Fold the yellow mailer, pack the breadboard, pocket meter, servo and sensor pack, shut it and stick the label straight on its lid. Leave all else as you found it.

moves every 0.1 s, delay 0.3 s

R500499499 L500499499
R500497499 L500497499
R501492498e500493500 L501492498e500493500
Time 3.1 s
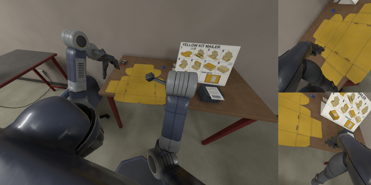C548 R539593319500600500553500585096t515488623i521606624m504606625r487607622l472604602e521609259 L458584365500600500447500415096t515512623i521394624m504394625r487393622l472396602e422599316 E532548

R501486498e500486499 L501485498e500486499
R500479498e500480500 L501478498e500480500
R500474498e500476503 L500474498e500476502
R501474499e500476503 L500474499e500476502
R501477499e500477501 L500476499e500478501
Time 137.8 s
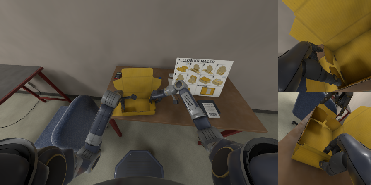C552 R527652343482598500402483510003t513533623i517558623m507545563r490543556l478541551e584619272 L470638335500600501509501400065t523505625i515394624m506456576r490460572l478461566e440632254 E500552

L496513487509492502500r500500499l500500499
L498513490507494502500
L499511494504496501500
L500511498
L500510499
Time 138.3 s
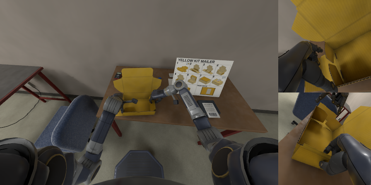C552 R527652343483598500402483510003t513533623i517558623m507545563r490543556l478541551e584619272 L469641332499600508517509402072t515512623i515394624m506456575r490460567l479461560e443634243 E500552

L499509499
L499508499
hold
hold
hold
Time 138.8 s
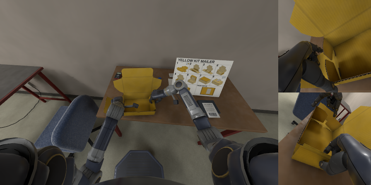C552 R527652343483598500402483510003t513533623i517558623m507545563r490543556l478541551e584619272 L469647331497599512520512403072t515512623i515394624m506456575r490460566l478461560e445634236 E500552

Rt505517495i503483493 L500502501t500498501i500502501
Rt500502500i500498500 L500503502500499500500
Rt500499500i500501500 L500503501t500497501i500503501
R501503499t500498500i499502500 Lt501490503i501509503m500500498r500500498l501499499
Rt501497500i500503500 L500504500499499500500t501490503m500500497r500500497l501499498
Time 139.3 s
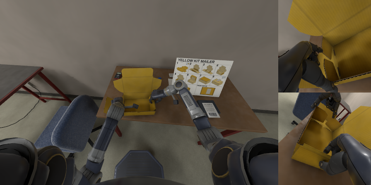C552 R527652343482598500402483510004t513533624i517558623m507545563r490543556l478541551e584619272 L469648332497599512521512403072t515512623i514395624m506456575r490460566l478461560e445634235 E500552

Rt501492500i500505501m500499502r500499502l500499501 L500505500498499500500t501491502i501509502m500500497l500500498
R500501499t502492500i499509501m500499506r500498504l500499503 L500504500498498500500t500495501i500505501m500500498r500499498l500500498
Ri499510501m500497506r500499503 L500502499t500495501i500504501
Rt501499500i499509501m499500509r500499506l501499506 Lt500494501i500505501m500500499
Ri499506501m499500508 Lt500493501i500506501m500500499r500500499
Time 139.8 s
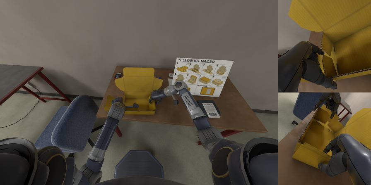C552 R527653343483598500402483510014t513526624i516566624m507544563r490542557l478541552e583619272 L469650332497599511522511403057t515503626i515405627m506456572r490460564l479461557e445634236 E500552

Ri499504501m499501508r500499505l501499504 Lt500493501i500506501m500500499l500500499
R499504499i499501500m500501507r500500502 Lt501494500i500505500m500500499
Ri500499500m500501508r500500502l500500501 Lt501494500i500505500m500500499
Ri500498500m500502509 Lt501495500i500504500m500500499r500499499
Ri500497500m500502510 Lt500494500i500505500m500500499
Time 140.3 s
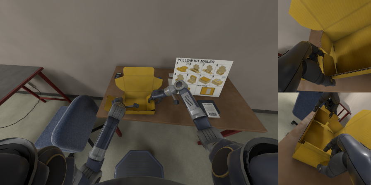C552 R527652343482598500402482510022t515523624i514578626m506542570r490540565l479539559e583619272 L469650332497599510524511403046t514496627i515412628m506456570r490459562l479460556e445634237 E500552

Ri500496500m500503510 Lt500493500i500506500m500500499l500499499
Ri501495500m500504510 Lt501493499i501506499m500500499r500500499
Lt501493499i501505499m500500498
Ri501494499m499504509 Lt502480495i502522493r500500498l501500499
Ri501493499 Lt502474493i502523493m500500497r500499497l500499498
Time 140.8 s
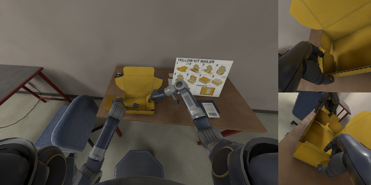C552 R527652343482598501402482510022t515523624i514578626m507542573r490540566l479539559e583619272 L469650332497599510524511403034t515487626i515421628m506456568r490459561l478460555e445634237 E500552

Ri501493499 Lt501485497i500511497m500500497l500499498
Ri501492499m499503507 Lt500501500i498494502m500499498r499499498l500499498
Lt501505502i498491503m500499500r499500500l501500500
Ri501491499 Lt501501501i499497501m500500502r500500501l501501501
Ri501490499m500502506 Lt500526502i499474502m500500503r500501502
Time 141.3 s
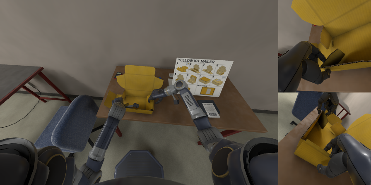C552 R527651343482598501402482510022t515523624i515577626m506544575r490540566l479539559e584619272 L469651332497599510524511403005t515469623i517441623m506456565r490458558l478459553e445634237 E500552

Lt500507501i500493501m500501508r500502507l501502506
Ri501489498 Lt500510499i500491499
Rm499501505 Lt500510499i500491499m500500506l500501504
Ri501489498 Lt500518499i500481499r500500502l500500502
Li500486500l500500501
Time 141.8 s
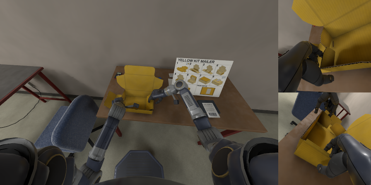C552 R527651343482598501402482510022t515523624i515576626m506544575r490540566l479539559e584619272 L469650332497599510524511403030t515484625i515422626m506457571r490460563l479461557e445634237 E500552

Ri501489499m500502505
Li500499500
hold
Ri501489498
Rm500501505 L500498500t500497501i500503500
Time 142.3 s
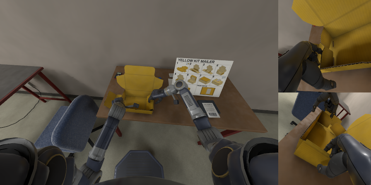C552 R527651343482598501402482510021t515523624i515575625m506543574r490540566l479539559e584619272 L469650332497599510524511403057t515501624i515404626m506456574r490460566l479461560e445634237 E500552

L499486500500503499500t500494501
Ri502489498 L498474500499507498500t501482501i501515502m500500498r500500498l500500498
L497476501499512498500t500497500i500503500m500500499r500500501l501500500
L498485502499516497500t500489500i501512500m500500498r500500498l500500498
L499489503499517496500t500506499i500494498m500500501r500500501l500500501
L499491503499518497500t500499500i500500499
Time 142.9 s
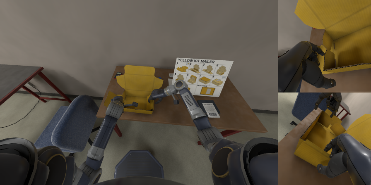C552 R527651343481598501402481510020t515523624i515574625m506543574r490540566l479539559e584619272 L469645332499600510519510402046t515494625i515410626m506456574r490460565l479461559e444634240 E500552

Rm500502506 L498493504499518497500t499507499i499494499
L498495505499518497500t500502500i499500500
L498497505499518497500
Ri501489499 L498499504499518496500i500501500
L498499504499518496500e487498514
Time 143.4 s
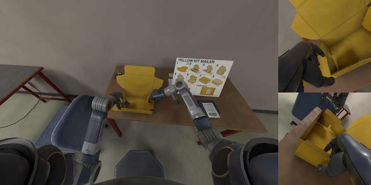C552 R527651343482598501402482510020t515523624i515574625m506543574r490540566l479539559e584619272 L468639334507600507487507401042t515492625i515413625m506456574r490460566l479461559e443634244 E500552

L498499505499518497500t500498500i501502500
L498500506499518497500t500493500i501509500m500500499r500500499l500500499
Rm499503506 L498500506499518496500t499499500i500502500m500501500r500500501l501500500
L498499506499517496500t500493500i500508500m500500499r500500499
Ri501490498 L498499506499517497500t500499500i500499500m500500501r500500501l500500501
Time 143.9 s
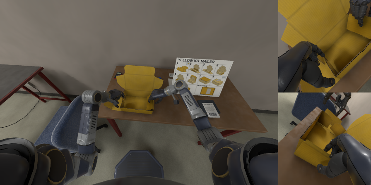C552 R527651343481598501402481510020t515523624i515573626m507543574r490540566l479539559e584619272 L467638337514599501455507411044t515493625i515413625m506456574r490460566l479461560e437633251 E500552

L498500506499518497500t500498500i500504500m500499500r500500499l499500500
L498500506499518497500t500502500i500497500m500500501r500500501l499500500
L499500506499518497500l501500500
L499501506499518497500i500499500l501500500
L499501506499518496500t500495499i500506499m500500499r500500499
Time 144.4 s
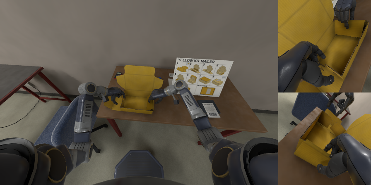C552 R527651343481598501402481510020t515523624i515574626m506543574r490540566l479539559e584619272 L467638340519598493429509431035t515488625i515420626m506456574r490460566l478461560e430629262 E500552

L498500506499518496500t500498500i500501500m500500499r500500499
L498500506499517497500t500492499i500507499l500500499
Ri501490497 L499501506499517497500t500498500i500501500m500500501l500499500
L500502505499518497500t500495500i500506500m501500500l500500499
L500502505499518497500t500501500i500498500m500500501l500500501
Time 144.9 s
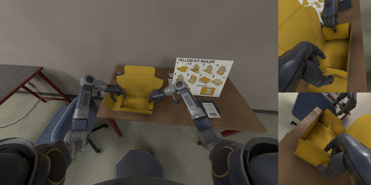C552 R527651343481598501402481510020t515523624i515574626m506543574r490540566l479539559e584619272 L466638343522596484410513459032t515486624i515422625m506456574r490460566l479461560e425623274 E500552

Rm500502506 L499504506499516497500i500498500
L499508508500513498500r500500501
Ri501490499 L500518508500507499500
L500526508
L501527507
